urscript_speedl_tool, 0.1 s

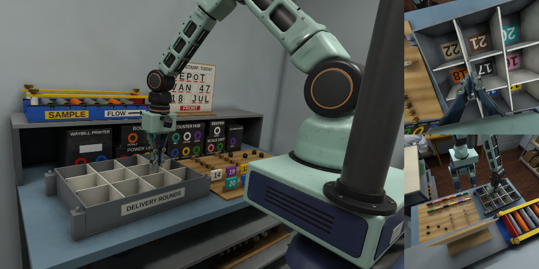R -124 310 809, 0 100 0, -74 0 -67, 3. Base. Camera 1171, 2 23 97, 100 -9 0

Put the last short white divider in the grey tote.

speedl(in_tool([0.001, 0.000, 0.027, 0.00, 0.00, 0.00]), a=5)
rq_move(255)
set_base([0.000, 0.000, 0.00])
